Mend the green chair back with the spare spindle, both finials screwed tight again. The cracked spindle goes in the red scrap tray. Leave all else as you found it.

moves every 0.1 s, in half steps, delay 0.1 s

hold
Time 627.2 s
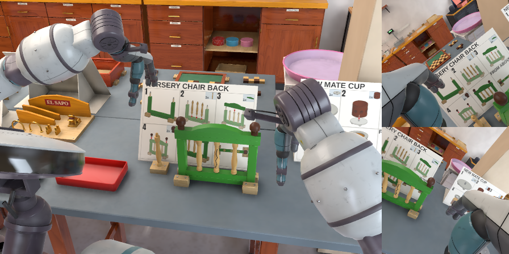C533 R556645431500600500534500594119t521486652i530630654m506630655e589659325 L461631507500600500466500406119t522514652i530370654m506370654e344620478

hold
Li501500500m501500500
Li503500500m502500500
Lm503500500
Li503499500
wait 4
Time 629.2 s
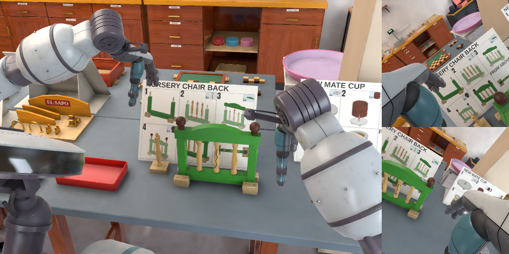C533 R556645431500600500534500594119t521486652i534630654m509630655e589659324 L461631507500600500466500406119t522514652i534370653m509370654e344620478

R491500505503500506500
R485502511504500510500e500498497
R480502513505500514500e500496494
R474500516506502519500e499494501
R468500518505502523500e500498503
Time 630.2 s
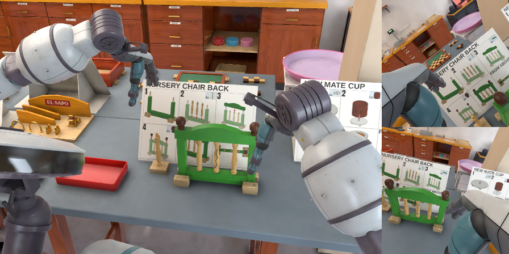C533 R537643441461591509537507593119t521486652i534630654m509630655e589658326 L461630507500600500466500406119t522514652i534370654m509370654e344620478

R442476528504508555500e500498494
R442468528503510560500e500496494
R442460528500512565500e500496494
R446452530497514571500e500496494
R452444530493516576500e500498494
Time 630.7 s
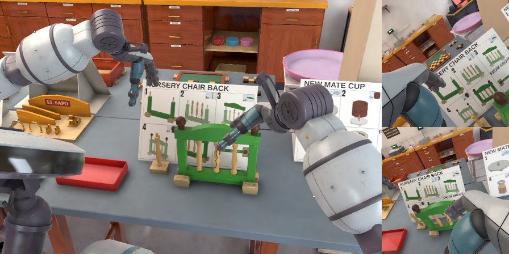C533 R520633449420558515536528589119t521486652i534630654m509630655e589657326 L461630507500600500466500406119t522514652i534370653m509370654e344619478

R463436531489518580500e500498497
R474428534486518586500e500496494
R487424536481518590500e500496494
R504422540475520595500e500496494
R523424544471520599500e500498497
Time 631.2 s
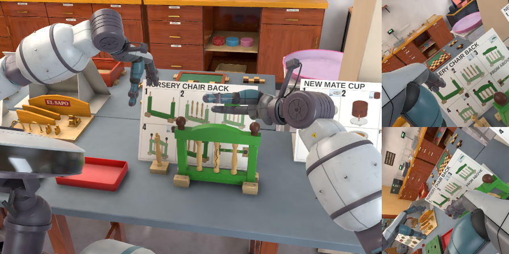C533 R513611459404489526514563576119t521486652i534630654m509630655e589657326 L461631507500600500466500406119t522514652i534370653m509370654e344619478

R541428549470520600500e500498497
R561434553467518603500e500498500
R578446556463518609500e500496497
R586462559462516610500e500496503
R582476561463514609500e501498504
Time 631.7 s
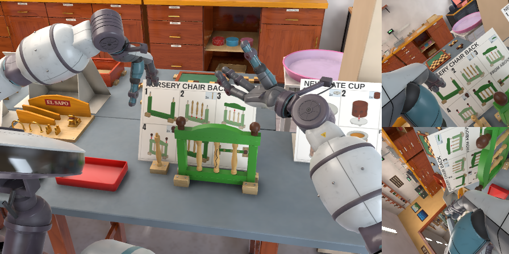C533 R532593474453430553457571555119t521486652i534630654m509630655e589656327 L461630507500600500466500406119t522514652i534370654m509370654e344620478

R562488560468512602500e501500518
R533500557473508595500e500502530
R504508553476504587500
R483518550475502579500
R471526548475502577500
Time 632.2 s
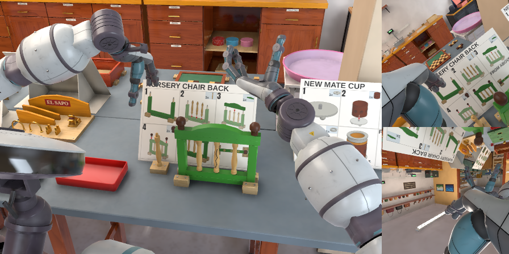C533 R542593490517434573415528545119t521486652i534630654m509630655e589657336 L461631507500600500466500406119t522514652i534370654m509370654e344620478

R467536544474504575500e496494552
R474548540471504575500e496484547
R493546534468506581500e498474537
R524546527464510592500e499464528
R550540514466514596500e502454509
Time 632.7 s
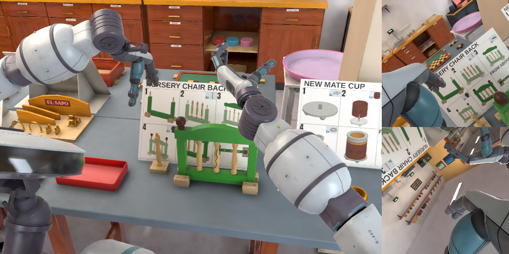C533 R541606500554484583417476550119t521486652i534630654m509630655e588652347 L461631507500600500466500406119t522514652i534370654m509370654e344620478

R565536500467518595500e503448497
R568530489470522592500e505450487
R563528480474524591500e502452487
R552530474477526588500e502456485
R544528468478528582500e501456486
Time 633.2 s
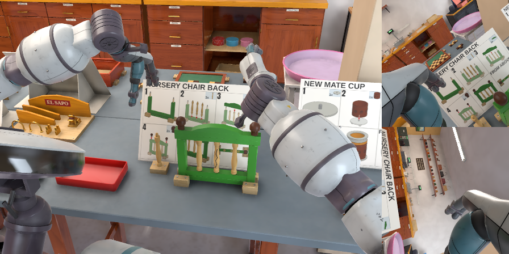C533 R558618496553552567468439573119t521486652i534630654m509630655e588640345 L461630507500600500466500406119t522514652i534370654m509370654e344619478

R537528466478530574500e501462489
R527526470476528563500e499466499
R514528477474520548500e497476511
R502526485471510537500e496480517
R495528494469502525500
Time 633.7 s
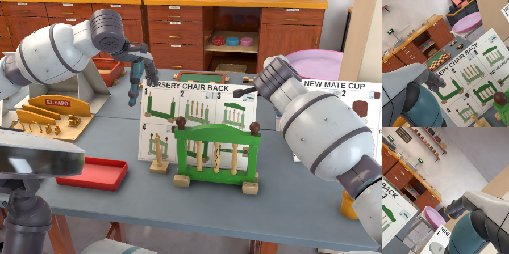C533 R562628488527587541515454587119t521486652i534630654m509630655e588633344 L461631507500600500466500406119t522514652i534370654m509370654e344620478

R486524499469494517500
R477524502470488511500
R477520502473484509500
R474514502475482509500
R475512499478480509500
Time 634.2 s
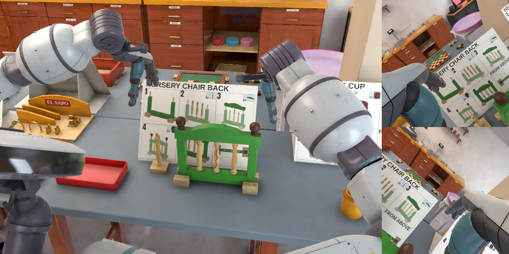C533 R557634487513597519509479597119t521486652i534630654m509630655e586630353 L461631507500600500466500406119t522514652i534370654m509370654e344620478

R475508499481480509500
R476506497483482508500
R478504496485484508500
R478502496487486506500
R482500498490486507500
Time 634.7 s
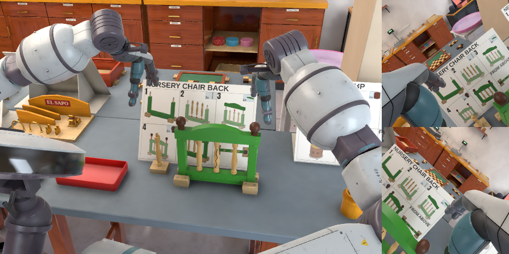C533 R550636486504600506494494600119t521486652i534630654m509630655e585629359 L461631507500600500466500406119t522514652i534370654m509370654e344620478

R485500498491488505500
R487500498493490504500
R489500497496492504500
R493498498496494504500
hold
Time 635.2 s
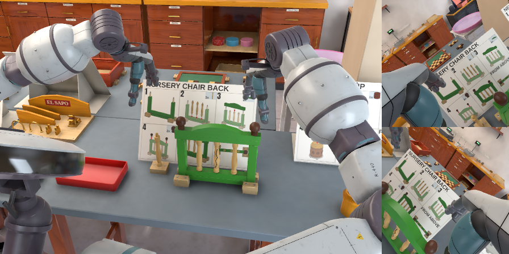C533 R546635485500600500485500599119t521486652i534630654m509630655e584629362 L461631507500600500466500406119t522514652i534370654m509370654e344620478

hold
hold
R497504500t500503501i500496501m500497500 L522502491500504500500t500497501i500504501m500503500
R497506500t500506501i500493501m500493500 L545506484500508500500t500494501i500507501m500507500
R500510500t500510501i500490501m500490500 L572510475500512500500t500490501i500510501m500510500
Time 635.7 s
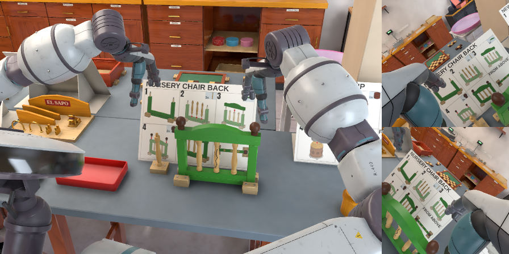C533 R545636485500600500485500599118t522489653i534626655m509627654e584630362 L465631505500600500463500407118t522511653i534374655m509373654e348620479

R503512500t500511501i500490500m500489500 L585514472500516500500t500489501i500510500m500511500e562496509
R503512500t500511500i500490500m500489500 L589522468500518500500t500489500i500510500m500511500
R500510500t500511500i500490500m500489500 L582528469500516500500t500489500i500510500m500511500
R499508501t500511500i500490500m500489500 L566532475500514500500t500489500i500510500m500511500
R499508501t500511500i500489500m500489500 L546528482501510499500t500489500i500511500m500511500
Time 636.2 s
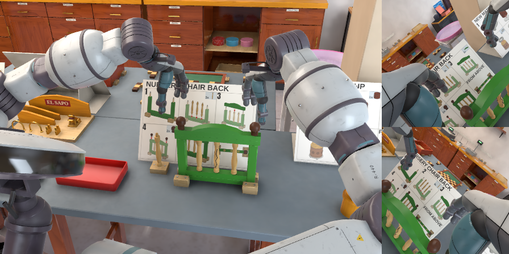C533 R546638485500600500485500599084t522506653i534610655m509610654e584631362 L487637497499600500450499413084t522494653i534390655m509390654e364621481

R500504500t500511500i500489500m500489500 L523516493500506497500t500489500i500511500m500511500
Rt500510500i500489500m500488500 L506506497t500490500i500511500m500512500
Rt500509500i500490500m500490500 Lt500491500i500510500m500510500
Rt500507500i500495500m500495500 Lt500493500i500505500m500505500
Rt500502500i500497500m500497500 Lt500498500i500503500m500503500
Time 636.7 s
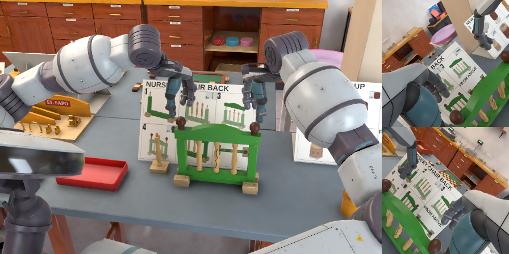C533 R546639485500600500485500599054t522520653i534594655m509594654e584631362 L489639496500600500448500415054t522480653i534406655m509406654e366623481

Rt500502500 Lt500498500
R500504500t500503499i500496499m500497499 L500502500t500497499i500504499m500503499
R500524500t500502500i500497500m500498500 L501522499t500498500i500503500m500502500e497502500
R503548500t500504500i500494500m500495500 L500544497t500496500i500506500m500505500
R504560502t500506500i500492500m500492500 L500556497t500494500i500508500m500508500
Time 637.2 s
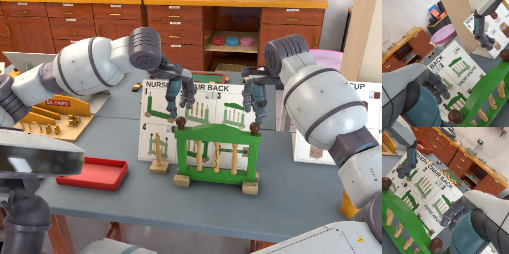C533 R546644485500600500485500599047t522524653i534590655m509591654e585632360 L490643496500600500448500415047t522476653i534409655m509409654e365624482

R501562501t500510500i500490500m500490500 L500556500t500490500i500510500m500510500
R501538501t500511500i500489500m500489500 L501536501t499489500i500511500m500511500
Rt500510500i500490500m500489500 Lt499490500i500510500m500511500
Rt499498500i500495500m500495500 Lt500490500i500505500m500505500
Ri500499500m500496500 Lt500500499i500502500m501500500
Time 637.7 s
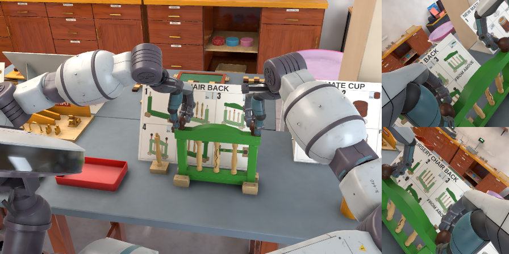C533 R546652485500600500485500599025t522533654i534578655m509577655e585636358 L490651496500600500448500415024t521466654i534421655m509422655e364629482

Rt500510497i499494498m500497498 Lt501491497i499506498m500504498
Rt502521495i498490497m500493497 L500500500500498500500t502482494i498511496m500509496
R499500499500494500500m500493496 L499500499500494500500t502474492i498514495m499512495
R500498500500474500500i498490497m500493497 L499498499500474500500
R500498500500450500500 L500498500500450500500t503475492i498514496m499512495e541472498
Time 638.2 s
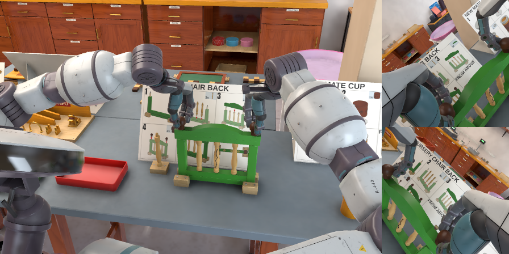C533 R546652485500600500477500597022t522534653i534577655m509576654e585637359 L490651496501600500455500411021t521464653i535423655m509423654e366628482

R500500500500428500500t501519495m499492497e493510528 L501498499501428501500
R501498501500414500500t502522494i498488496m499491496e483528556 L501498499500416503500e573432488
R501498501500416500500t502524493i498486496m499489496 L501498499500416503500e568400476
R501500501499428501500t502526492i498486495m500489495 L501498499501426501500e561390469
R501500501499450501500m500490496 L500498500501450501500e544420474
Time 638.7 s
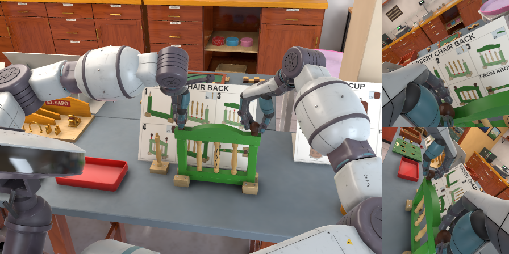C533 R546652485500600501420500561022t522535653i534577655m508576654e581642371 L490651496501600500522500402021t520464653i535423655m509423654e381610478

L500498500500476503500
R501500501499496499500
L500498500500500500500
hold
Rt501524493 Lt505477493
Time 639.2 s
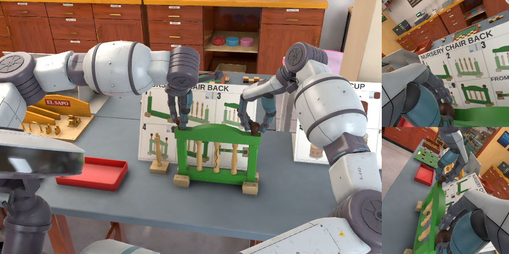C533 R546652485500600500415500552022t522535653i534577655m509576654e580642374 L490651496500600500532500405021t520464653i535423655m509423654e383605477

R500500500500500500500t500511497i499493498m500495498 Lt502489497i498506498m500505498e502488496
R499500499500498500500t501500500i500501500m500499500 L500498500499498501500t499500500i499500500m500500501e502480493
Rt500499500m500501500 Lt500501500i500499500m500499500e500476492
R499500499499502499500i500501500m500501500 L500498500500500500500e493478493
Rt500500499i500501500m500501500 Lt500500499i500499500m500499499e497484494
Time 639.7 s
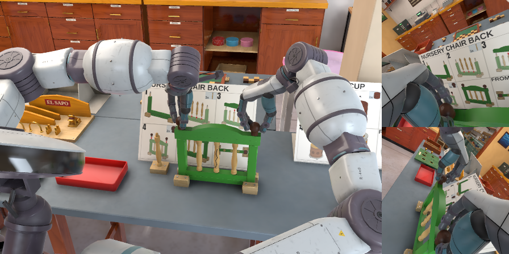C533 R546652485500600500414500551025t522533653i534579655m509577654e580642374 L490651496500600500533500405025t520467653i534422655m509422655e384602475

R499500499500500500500t500499500i500502500m500502500 Lt500501500i500498500m500498500
R500500500500510500500t500496500i500506500m500506500 L500500500500510500500t500504500i500494500m500494500
R500500500500530500500t500492500i500510500m500512500 L500500500500530500500t501509500i500488499m500490500
R500498500500550500500t500490500i499511500m500514500 L499500499500550500500t501510500i499488499m500489500
R499498499501564501500t500489500i499511500m500513500 L499500499499564499500t501511500i499489500m500489500e434512508
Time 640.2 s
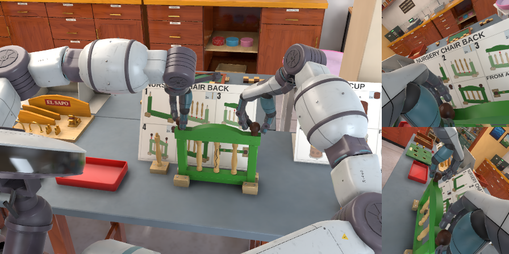C533 R546652485500600499426501568043t522525653i534588655m509588654e582642369 L490651496499600500513500401043t521474653i534411654m509412654e378601476

R499498499501572501500t500491500i500510500m500510500 L497500500499572499500t500509500i499491500m500490500e426532513
R499500499501576499500t500495500 L497498500500576497500t500506500
R500500500501568499500 L499500501500568497500t500502500
R499502501503556500500 L497500503500556497500
R508498517501536501500 L515500511499536499500
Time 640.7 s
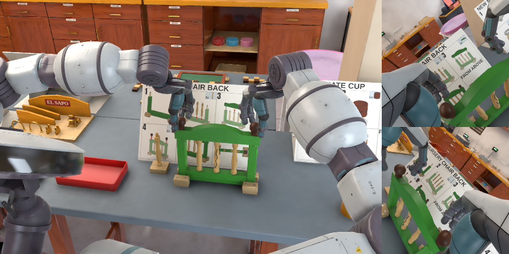C533 R546652485500600500479500598061t522517653i534598655m509598654e585639360 L489651496499600501454500411060t521482653i533402654m509402654e362610478

R516496545e490488533 L541496525499516499500
R517496557 L552496534
R510502553501500499500 L542502537e537502502
R495500545t500507500 L524500538e521496500
R481500539t502510500 L507500540t498492500
